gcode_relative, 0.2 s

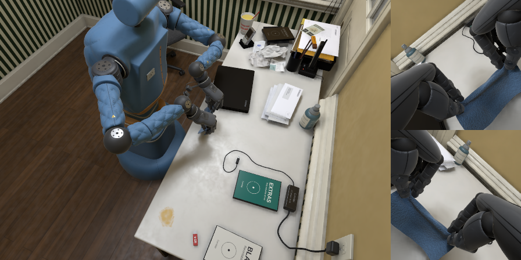R 511 -173 90, -1 6 -100, 95 30 0, 0, tips 16 35 124, 24 50 125, 6 52 125, -13 47 121. L 497 -55 91, 0 -7 -100, -100 5 -1, 0, tips 16 -37 124, 24 -52 126, 6 -53 125, -13 -48 121. Camera 709 -804 1025, -21 52 -82, 93 38 0

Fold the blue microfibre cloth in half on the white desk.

T1 G91 G1 X1.7 Y0.1 Z1.9
T2 G91 G1 X0.9 Y-0.5 Z2.2 A0.0 B0.0 C0.0 S0.4
